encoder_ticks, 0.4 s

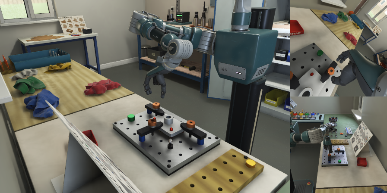R joints 112 33 -107 121 92 -112 162, 429 -122 114, 1 1 -100, 21 -98 0, 56, tips 15 11 124, 24 81 126, 6 82 125, -10 40 66, -21 39 60. Torso joints 595. Base. Camera 965 539 484, -54 -74 -41, -80 60 -4
3325,2419,835,3428,3094,774,3886,56,15,11,124,24,81,126,6,82,125,-10,40,66,-21,39,60,595,0,0,2048

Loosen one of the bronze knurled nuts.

3355,2345,702,3383,3154,883,4002,48,15,14,124,24,80,125,6,81,125,-10,40,66,-21,39,59,595,0,0,2048
